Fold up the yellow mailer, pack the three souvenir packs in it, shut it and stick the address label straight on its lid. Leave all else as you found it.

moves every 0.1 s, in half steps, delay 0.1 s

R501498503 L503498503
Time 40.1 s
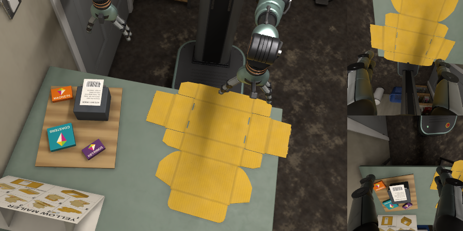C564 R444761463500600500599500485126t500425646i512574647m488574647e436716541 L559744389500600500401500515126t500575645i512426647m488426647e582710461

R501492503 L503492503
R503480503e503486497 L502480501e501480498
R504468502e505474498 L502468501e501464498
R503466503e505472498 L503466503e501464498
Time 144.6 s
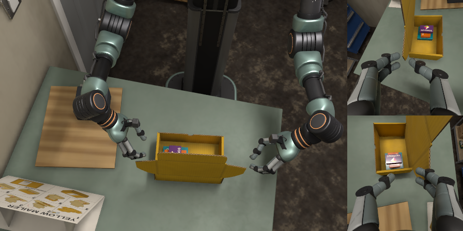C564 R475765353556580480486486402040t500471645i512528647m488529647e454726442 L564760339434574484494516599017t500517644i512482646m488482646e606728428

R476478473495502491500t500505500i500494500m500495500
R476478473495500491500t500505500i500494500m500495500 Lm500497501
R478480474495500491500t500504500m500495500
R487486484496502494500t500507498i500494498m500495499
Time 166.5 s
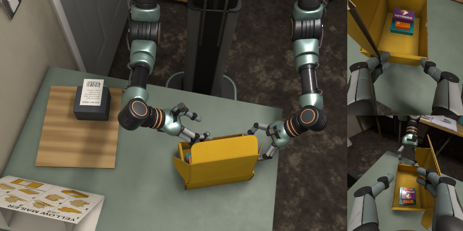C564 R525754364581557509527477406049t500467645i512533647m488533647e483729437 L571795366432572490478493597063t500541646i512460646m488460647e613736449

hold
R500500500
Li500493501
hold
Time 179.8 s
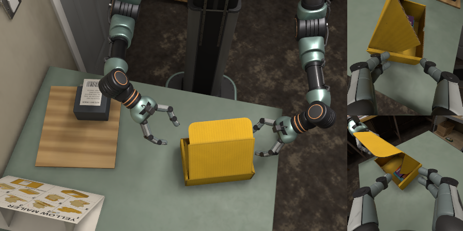C564 R498761365572558462448509415055t500463646i512536647m488536647e459734464 L574790367432573493478489597064t500541646i512460647m488461647e615736450

R516456481478448506500 L486526498
R535462484478450506500 L493524501
R550468488480452507500t500501500 L498522504
R558476491481454505500i500499500m500499500 L501520507
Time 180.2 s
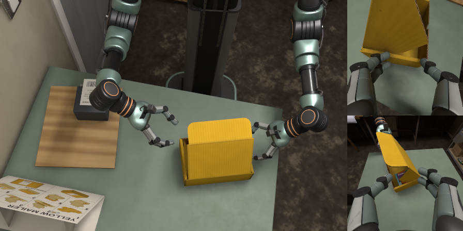C564 R503752361581557482484492402054t500464646i512535647m488535647e464732448 L571794366431572492478490597063t500541646i512461646m488461647e613736448

R558486489483460504500
R558494489485466505500t500504499i500497499m500497499
R562498491487468506500t500501500i500499500m500499500
R565500494487470506500t500504500i500497500m500497500 Li500497501
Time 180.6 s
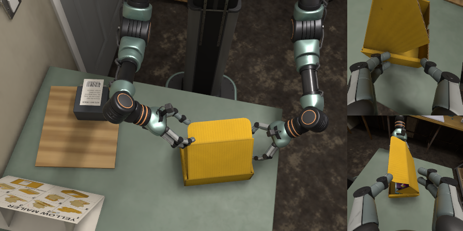C564 R516750360581558499514480403050t500466645i512534646m488534646e476729437 L572794366431572492478490597064t500542645i512462646m488461647e613736448

R562500495488472504500t500499500i500500501m500500501
R540500497493482501500 Li500496501
Rm500501500 Lt500499500
Lt500498500i500495501
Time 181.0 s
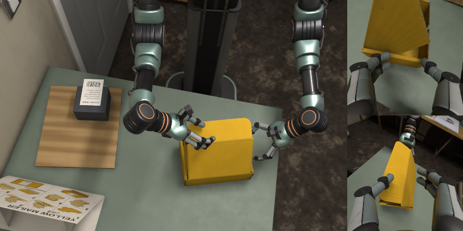C564 R527750359580560509530474408050t500466645i512533647m488533647e484726432 L572794366431572492478490597064t500542645i512462646m488461647e613736448

Li500495502
hold
Li500495502
R501500498 L500518506502502496500
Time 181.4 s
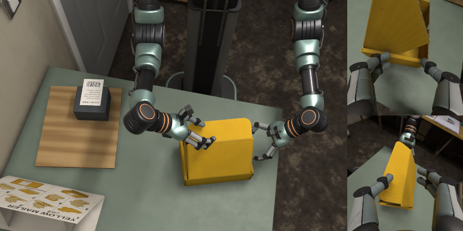C564 R526750359580560508530474408051t500466645i512533647m488533647e484727432 L572794366431572492478490597064t500542645i512461646m488461647e613736448

R500500496 Li500494502
hold
hold
Lt500498501i500493502
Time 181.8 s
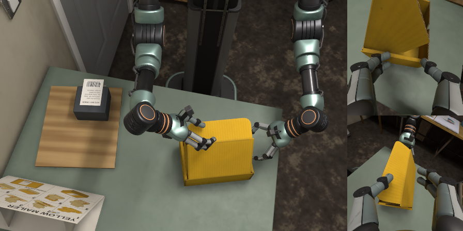C564 R526750359580560508529474408051t500466645i512533647m488533647e484726432 L572794366431572492478490597064t500542645i512462646m488461647e613736448

hold
Li500493501
R498508506 Lt500498500
R494520510
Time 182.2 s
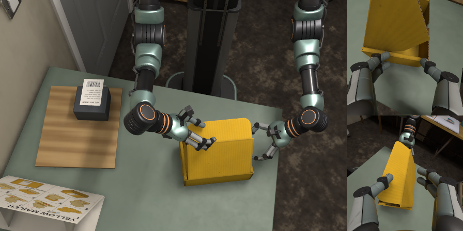C564 R526751359580560508529474408051t500466645i512533647m488533647e484727433 L572794366431572492479491597063t500541646i512461647m488461647e613736448

R493528512
R495528513 Li500493501
R497528514
R497526514 Lt500499500
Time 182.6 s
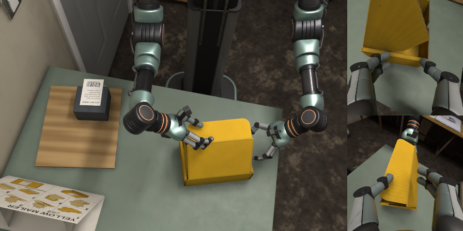C564 R525757362580560508529474408050t500466645i512533647m488533647e483729436 L572794366431572492479491597063t500541646i512460647m488461647e613736448

R499526513t500500501
R499526513 L498516506
R498526510
R498528510
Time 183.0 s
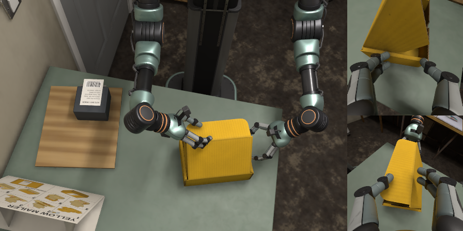C564 R525762365580560508529474408050t500466646i512533647m488533647e483730439 L572794366431572492479491597063t500541646i512460647m488461647e613736448

R498528510
R499528508499498502500t500499500 Li500493500
R500528506497498501500
R500528506
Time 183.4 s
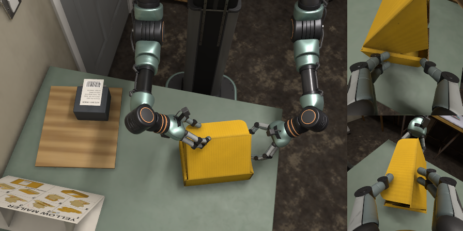C564 R525768367579560509530473409051t500466646i512533647m488533647e483731440 L572794366431572492479491597063t500540645i512460646m488461647e613736448

R500528500 Lt500501500i500493501
R499524491
R500520483502502501500
R499520476506504502500m500499500
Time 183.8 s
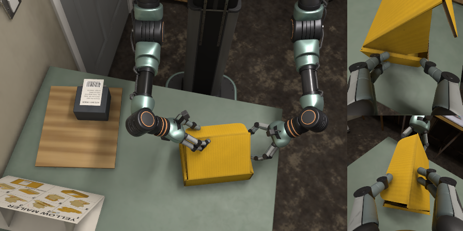C564 R525774365580560509530474408053t500464646i512533647m488534647e482730439 L572794366431572492479491597063t500541645i512460646m488461647e613736448

R500520478504504502500t500502499
R500522485i500498499
R500524496492496499500t500507499i500495499m500496500
R500524504484488498500t500511498i500492498m500493499
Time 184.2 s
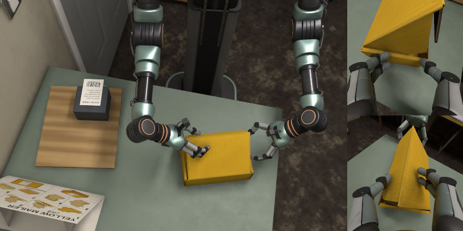C564 R525778363580560509530474408053t500463646i512532646m488534647e482728435 L572794366431572492479491597063t500541645i512460646m488461647e613736448

R501518507486490498500t500515497i500491498m500490498
R501510503t500511498i500495499m500492499 Lt500501501i500493502
Rt500506499i500500501m500495500
Rt500501500i500503501m500496500
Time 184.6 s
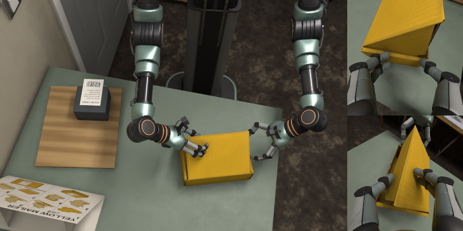C564 R525780363580560508533467412044t500468645i512525645m488533646e482729436 L572794366431572492479491597063t500540646i512460647m488461647e613736448

Rt500499500i500504501m500498500
R502512505494492500500i500504500m500499500 Lt500502500
R504522512483484500500
R504528517477480499500t500501500i500503500 Li500493501
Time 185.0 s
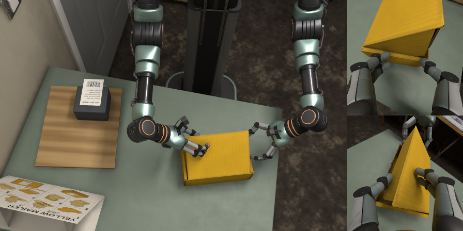C564 R525782365580560508538462416050t500465645i512530646m488533646e483729437 L572794366431572492479491597063t500541646i512460647m488461647e613736448

R503528519475480498500
R503524519481484499500t500503499i500500501m500496500
R503520520490490498500t500507499i500497500m500493500 Li500492501
R504516523504502500500t500510498i500494499m500490499 L500504506
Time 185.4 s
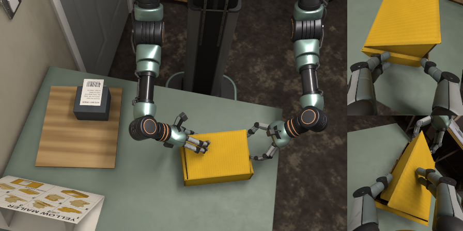C564 R526787368579560508545450426052t500464645i512530647m488537646e483731440 L572794366431572492479491597064t500541645i512461647m488461647e613736448

R504510523521514502500t500511498i500494498m500487498 L499486508
R505506524529518503500t500503499i500498499m500491499 L506472507503498499500
R505506526529520503500t500499501i500502501m500495500 L517464505t500499500i500500499
R505508526531522504500t500495502i500505502m500500501 L526462506i500505499
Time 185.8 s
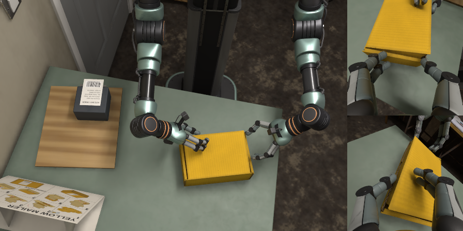C564 R526789372579560509536464414040t500472644i512526645m488532646e484733444 L573790366432573492478490597068t500542646i512454648m488461647e615736450

R505512524531522504500t500494502i500507502m500502501 L527464507i500506499
R506514517525518502500i500505500 L524470505
R503510510514510502500t500497500i500503500 L514482503
L504494502
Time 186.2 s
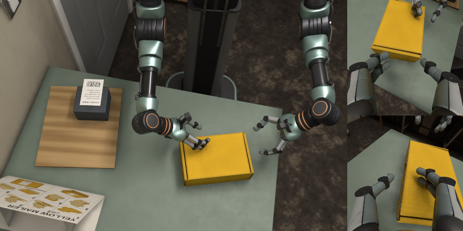C564 R527792375579560509525481405050t500466646i512532647m488535647e484734446 L578784367432573492478490597064t500541646i512459647m488461647e620735451

R499500502i500501500m500497500
R499498502m500497499 L499498502
Rm500496499
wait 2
Rm500497500
R499500502 L499498502
R500506504504504500500 L506490502
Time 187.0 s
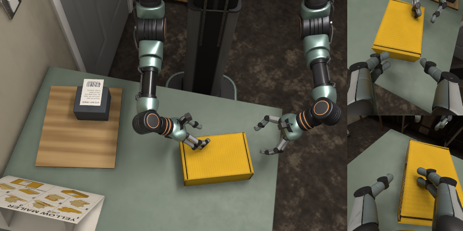C564 R527792375579560509525481405050t500466646i512533647m488533646e484734446 L578784367432573492478490597064t500541646i512459647m488461647e620735451

R500514506511508500500 L512482503
R500512506508508501500 L509486504498502499500
Rm500498500
R498504504502500501500
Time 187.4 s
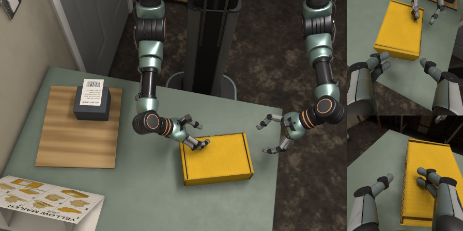C564 R528793376580560508521485403050t500466646i512533647m488533646e484734447 L580781368432573492478490597064t500541646i512459647m488461647e622735452

R498504504
hold
hold
hold
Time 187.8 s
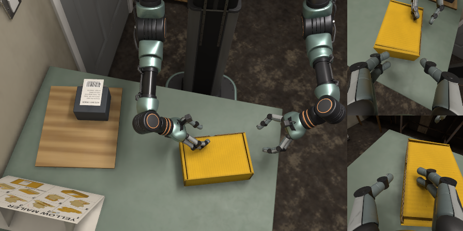C564 R528793376580560508521485403050t500466646i512533647m488533646e484734447 L580781368432573492479490597064t500541646i512459647m488461647e622735452

R498476504
R497450503503504503500t500501500i500499500m500499500
R478450495496514516500 L501498503
R454470490492524529500
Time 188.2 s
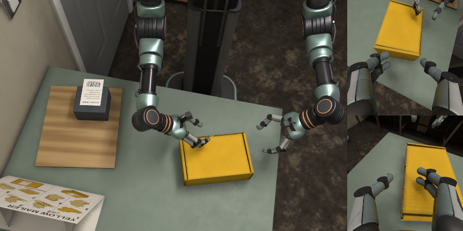C564 R525786375576564504517486403049t500466646i512533647m488531646e485735452 L580781367432573492479490597064t500541646i512459647m488461647e622735452

R435488485489532537500t500501500i500499500
R424500480485538542500
R412506477480540544500t500505499i500497499m500497499
R408506478475538541500t500502500i500498500m500498500
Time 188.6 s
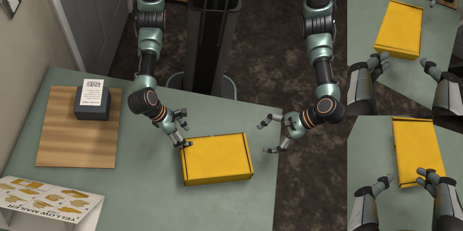C564 R509786370552583478496477403047t500468645i512532647m488531646e484738462 L580781368432573492479490597064t500541646i512459647m488461647e622735452

R401502477471536540500t500505499i500496500m500496500
R397498478465534540500t500501500i500498500m500499500
R400496481462530536500t500504500i500497500m500498500
R400496485456526534500t500499500i500499500m500500501
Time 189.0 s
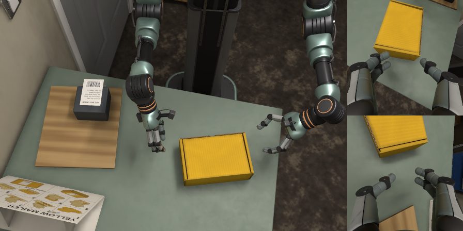C564 R486786364518584448483451415040t500471645i512529646m488529646e481739474 L580781368432573492479490597064t500541646i512459647m488461647e622735452

R408496493450522532500t500503500i500497500m500498500
R420498500446516528500t500500501i500500501m500501500
R434492508442508522500i500500501m500499500
R446480515439502516500i500499500 L499498502
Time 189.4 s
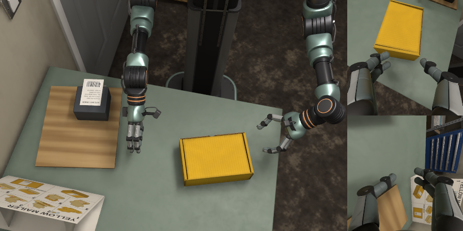C564 R468784362496559419486420442038t500472646i512528647m488528646e475737488 L580781368432573492479490597064t500541646i512459647m488461647e622735452

R457456521438496516500
R465436527440490515500t500501499
R473422539443486514500m500498500
R477418551443482514500m500499500
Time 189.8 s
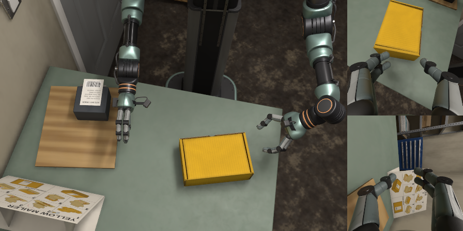C564 R460770368498518402498402482037t500473645i512526647m488527647e465733500 L580781368432573492479490597064t500541646i512459647m488461647e622735452

R483432575448476511500t500504499i500497499m500497499
R482452598458476509500t500502500i500498500m500498500
R474486612473480504500t500504499i500496499m500496499
R462516614487486499500t500501501i500499501m500498501
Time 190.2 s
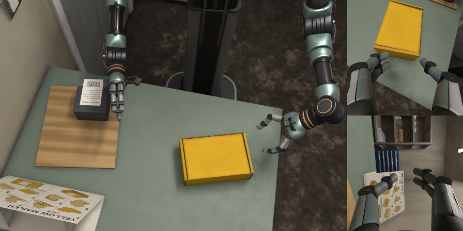C564 R456759387515488402504401513032t500476645i512524646m488525646e452723511 L580781368432573492479490597064t500541646i512459647m488461647e622735452

R454536609499492497500t500503500i500497500m500497500
R446542607506496496500t500500501i500499501m500499501
R440542605508500497500t500503499i500497499m500497499
R438540600510502497500t500499500i500499500m500499500
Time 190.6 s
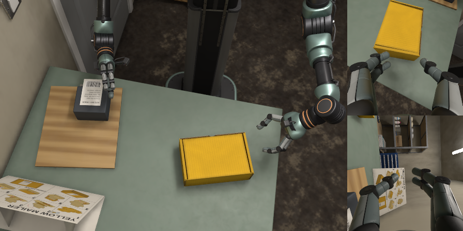C564 R445768410519490402501400510028t500477645i512522647m488522647e443713519 L580781368432573492479490597064t500541646i512459647m488461647e622735451

R436536599513502499500t500500501
R434530599513504499500t500499500
R430526599515506500500t500504499i500497499m500497499
R431526597514506502500t500502500i500498500m500498500
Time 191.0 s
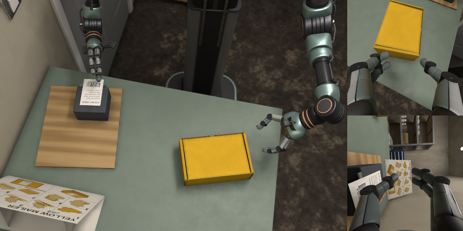C564 R430775432517501401500400499026t500478645i512521646m488521646e437704523 L580781368432573492479490597064t500541646i512459647m488461647e622735451

R442538578513506501500t500504499i500497499m500497499
R455558557510504502500t500500501i500499501m500499501
R476574527t500503500i500498500m500498500
R494576504t500499501i500500501m500500501
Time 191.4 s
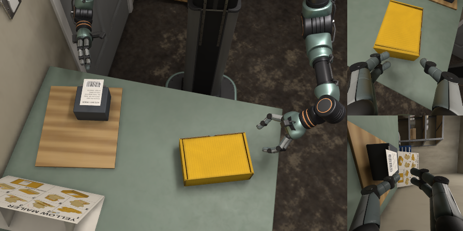C564 R420788445514508401501400492021t500480645i512519646m488519646e440710519 L580781368432573492479490597064t500541646i512459647m488461647e622735451

R504548495
R503518497
hold
hold
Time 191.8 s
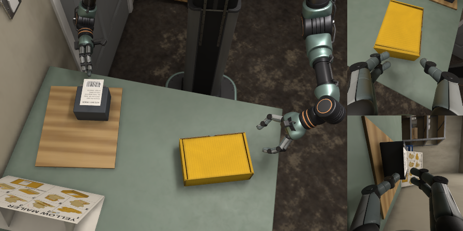C564 R420794444514508401501400492022t500480646i512519647m488519647e443717513 L580781368432573492479490597064t500541646i512459647m488461647e622735451

hold
hold
R502498501
R503496503
hold
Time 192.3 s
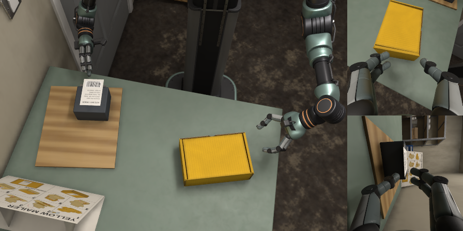C564 R420794444514508401501400492022t500480646i512519647m488519647e443717514 L580781368432573492479490597064t500541646i512459647m488461647e622735451

R501498503
hold
hold
R502500486t500501500i500499500m500499500
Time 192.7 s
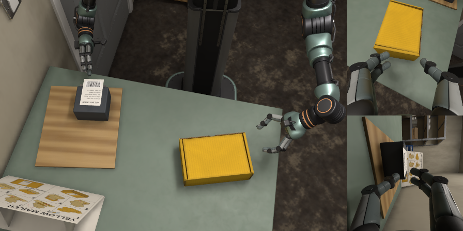C564 R420794444514508401501400492022t500480646i512519647m488519647e443717514 L580781368432573492479490597064t500541646i512459647m488461647e622735451

R502500473
R502500468t500504499i500497499m500497499
R502502468t500501500i500499500m500499500
R502502468t500501500i500499500m500499500
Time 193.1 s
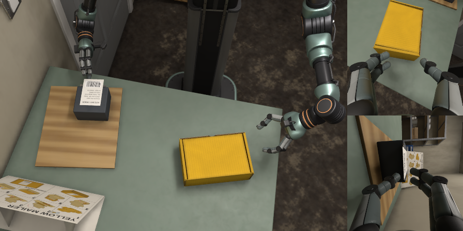C564 R420794438514508401501400492018t500482645i512517646m488517646e443718512 L580781368432573492479490597064t500541646i512459647m488461647e622735451

R503500471
R502498484
hold
hold
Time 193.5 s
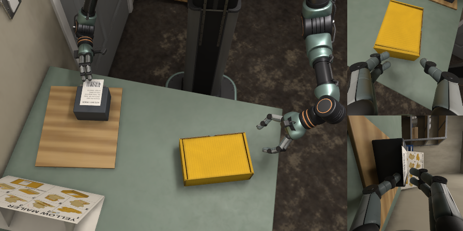C564 R421795434514508401501400492018t500482645i512517647m488517647e443719510 L580781368432573492479490597064t500541646i512459647m488461647e622735451

Rt500504500i500496500m500496500
Rt500505500i500495500m500495500
Rt500505500i500495500m500495500
Rt500505500i500494500m500495500
Rt500505500i500495500m500495500
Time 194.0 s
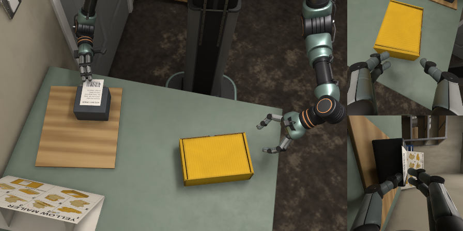C564 R421795434514508401501400492008t500487645i512512647m488512647e443719511 L580781368432573492479490597064t500541646i512459647m488461647e622735451

Rt500505500i500494500m500495500
Rt500505500i500494500m500494500
Rt500503500i500498500m500497500
Rt500503499i500497499m500497499
